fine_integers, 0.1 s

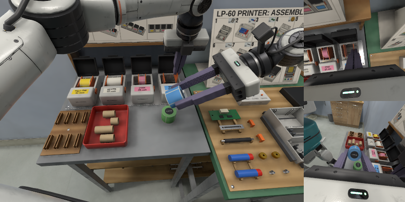R 417 1 151, -24 83 -50, 96 28 0, 50. L 617 17 89, 22 7 -97, 27 -96 0, 2. Base. Head 12 49. Camera 147 17 427, 65 14 -75, 21 -98 0
41689,147,15071,-13172,-17550,-7579,4964,61714,1664,8902,-30537,-4265,-3603,174,0,0,0,2130,8481

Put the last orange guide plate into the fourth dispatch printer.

41686,146,15087,-13169,-17547,-7583,4042,61987,1734,8719,-30777,-4304,-2548,48,-4,5,2,2130,8480
